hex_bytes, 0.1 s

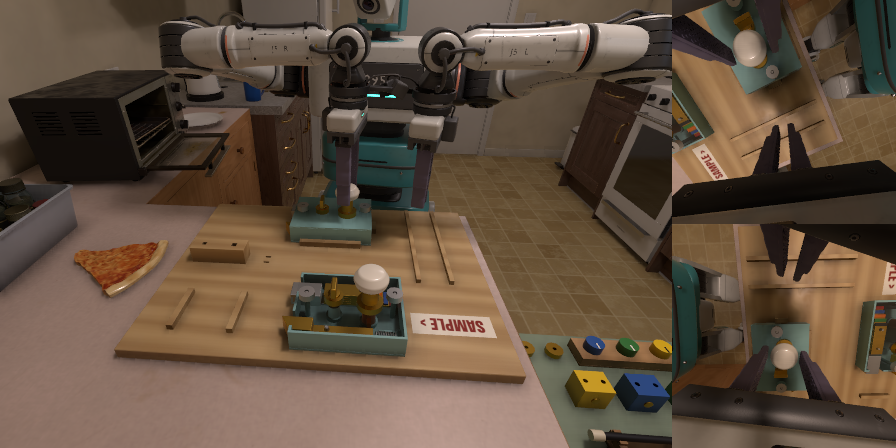R 22 321 629, 0 100 0, -24 0 -97, 57. L 161 325 606, 0 100 0, 37 0 93, 15. Base. Camera 1331, 0 53 85, 100 0 0

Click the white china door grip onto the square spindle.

79E80978F8008008008D9800800800800800800E29800800800
